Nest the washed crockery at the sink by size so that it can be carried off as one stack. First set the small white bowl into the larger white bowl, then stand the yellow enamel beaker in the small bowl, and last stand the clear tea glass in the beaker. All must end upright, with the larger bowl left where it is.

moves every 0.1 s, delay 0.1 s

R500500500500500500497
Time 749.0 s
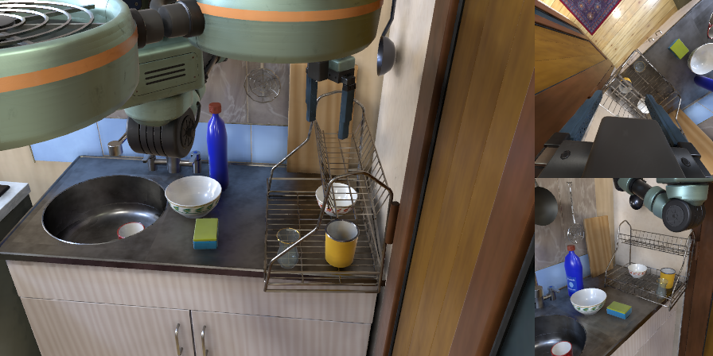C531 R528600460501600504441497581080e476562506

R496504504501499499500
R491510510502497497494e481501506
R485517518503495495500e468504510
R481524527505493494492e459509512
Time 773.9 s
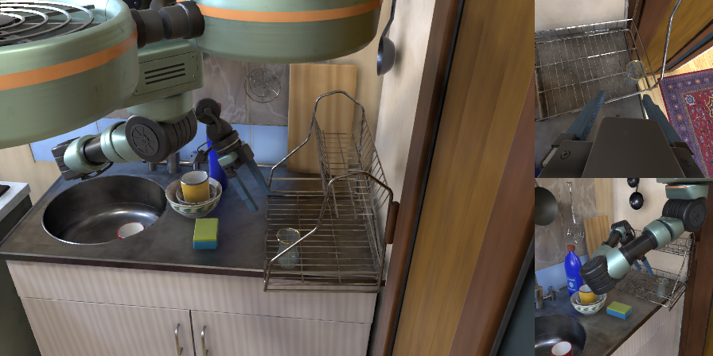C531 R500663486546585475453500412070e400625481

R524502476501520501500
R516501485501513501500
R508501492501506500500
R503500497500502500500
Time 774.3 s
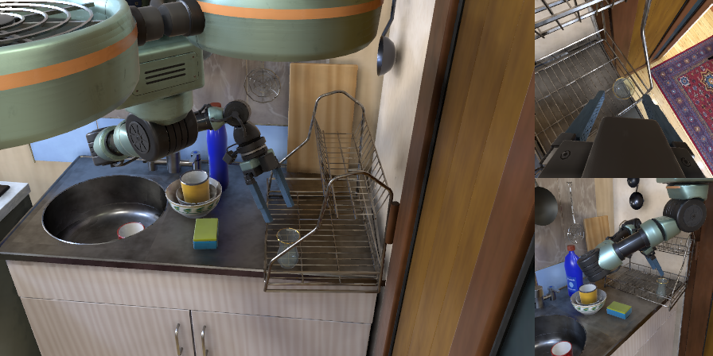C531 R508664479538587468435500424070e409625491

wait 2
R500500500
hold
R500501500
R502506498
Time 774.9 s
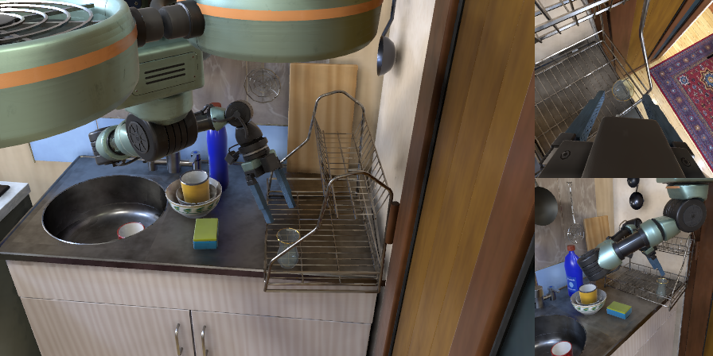C531 R508664478538587467435500424070e411625492

R504511496
R506516495
R508519494
R508519494
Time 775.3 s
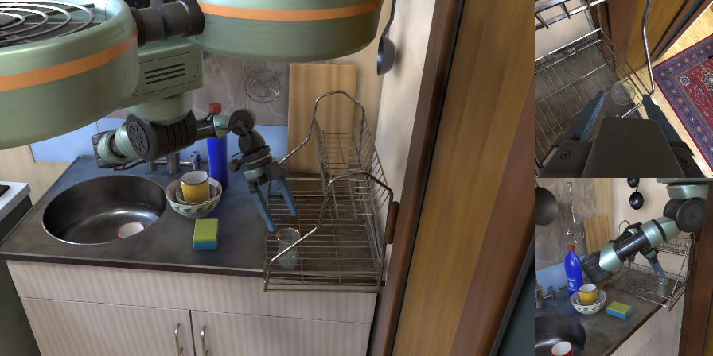C531 R510670477538586467435500424070e412628491

R507516494
R505511496
R503507497
R501504499
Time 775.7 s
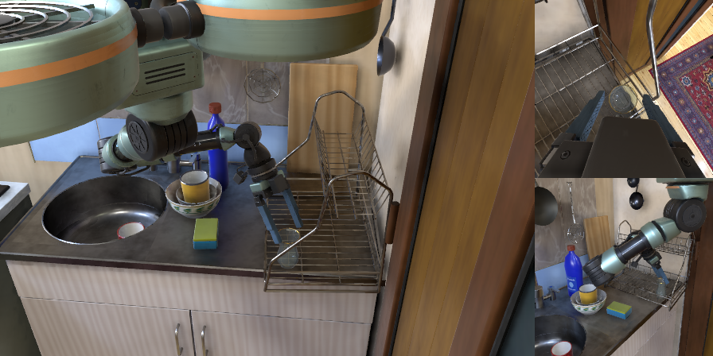C531 R513676474538586467435500424070e414631491

hold
R500500500
R500500500500500500494
hold
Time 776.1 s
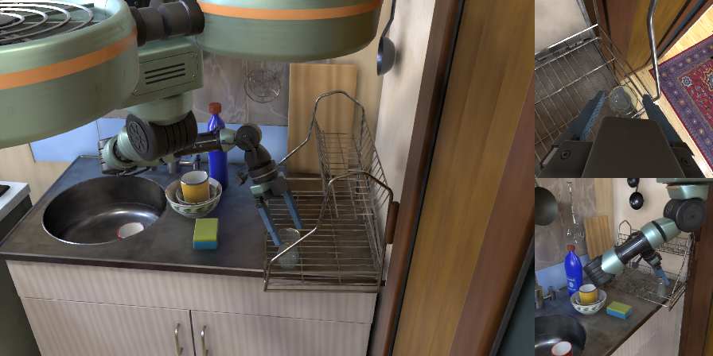C531 R513677474538586467435500424069e414631491

R500500500500500500494
R500500500500500500494
hold
R500500500500500500494
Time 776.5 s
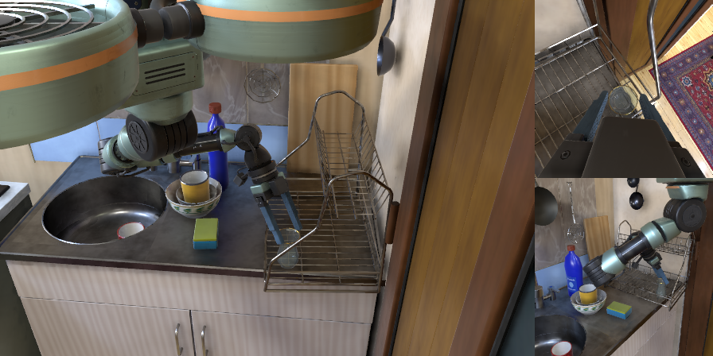C531 R513677474538586467435500424058e414631491

hold
R500500500500500500494
hold
hold
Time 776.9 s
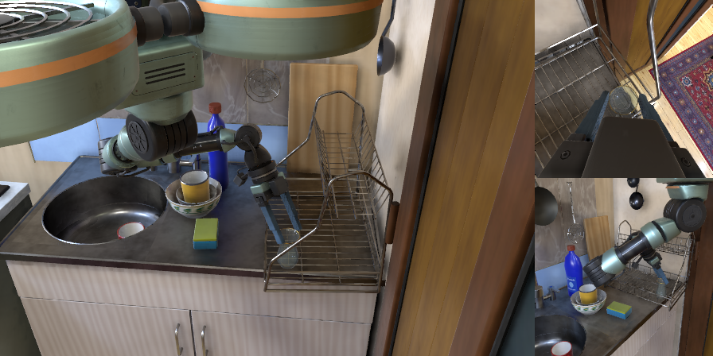C531 R513677474538586467435500424054e414631491

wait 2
R500491501
R500481502500499500500
R500472508500494500494
R500475511500491500500
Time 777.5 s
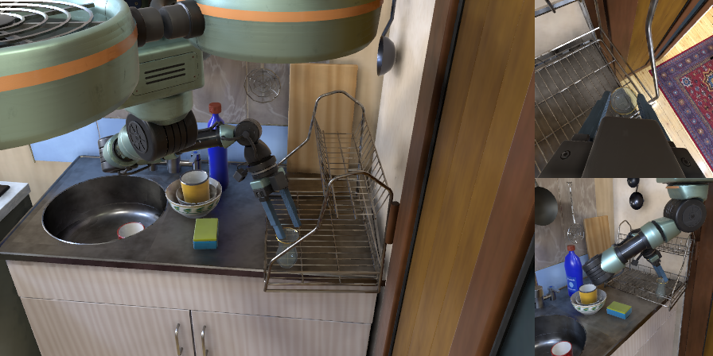C531 R513671475539587468436500423049e414629492

R500488506500495500494
hold
R500500500500500500494
hold
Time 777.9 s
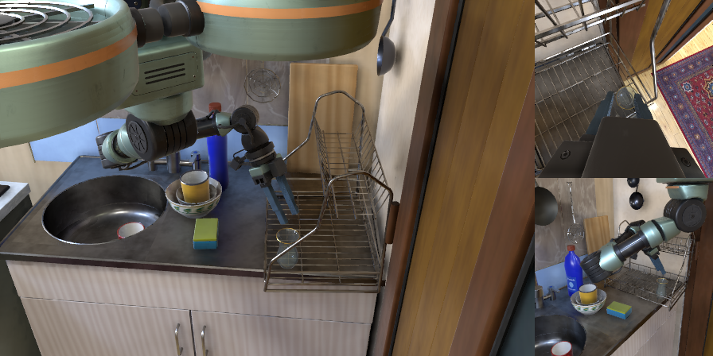C531 R513666477541587471442500419031e414628493

R500500500500500500494
hold
R500500500500500500494
hold
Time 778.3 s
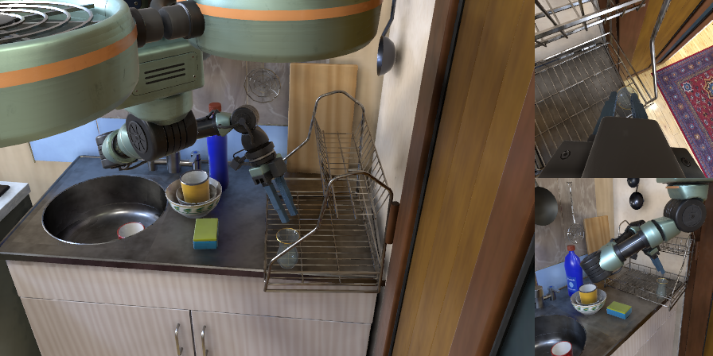C531 R513666477541587471442500419025e414628493

R500500500500500500494
hold
R500500500500500500496
hold
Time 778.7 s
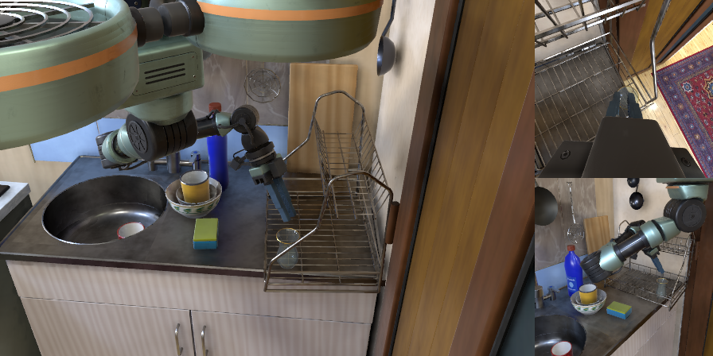C531 R513666477541587471442500419013e414628493

R500500500500500500497
hold
R500501499500501500540
R498503496500505500540
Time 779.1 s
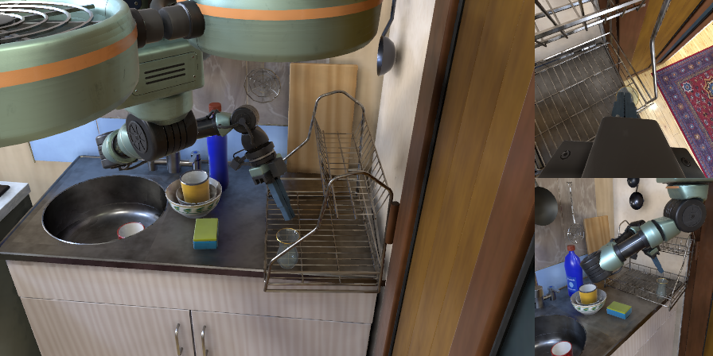C531 R513666477541587471442500419000e414628493

R496505492500508500540
R496504494500506500540
R498502497500503500538
hold
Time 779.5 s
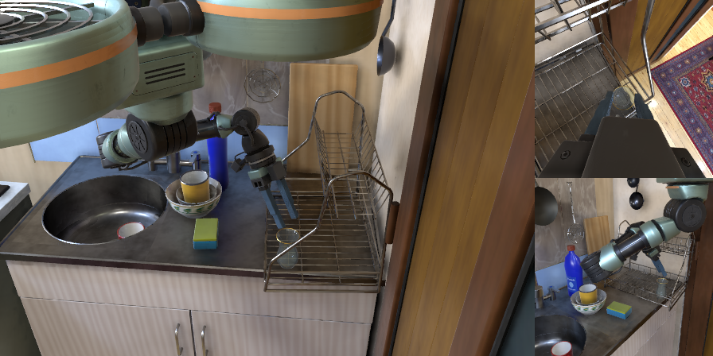C531 R512668475538587467435500424053e414628493

hold
hold
hold
R501506500
R502513500
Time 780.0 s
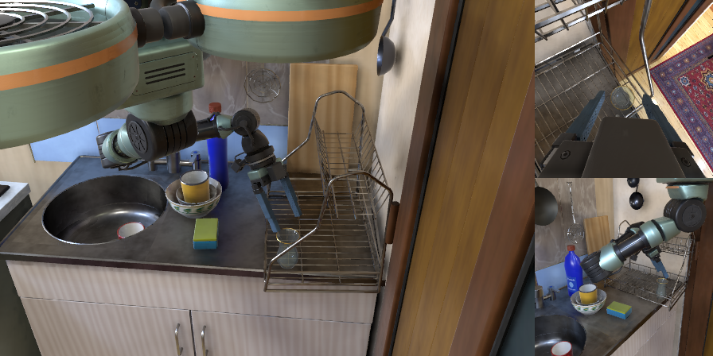C531 R512668475538587467434500424069e414629492

R501518499
R501519499
R501515499
R501510499
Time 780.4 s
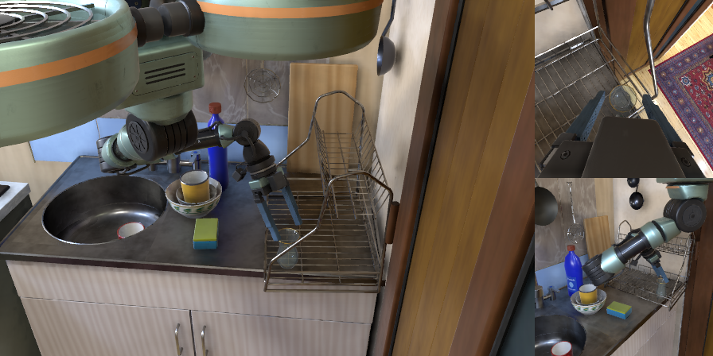C531 R512676475538587467434500424069e414631490

R500506500
R500503500
hold
hold
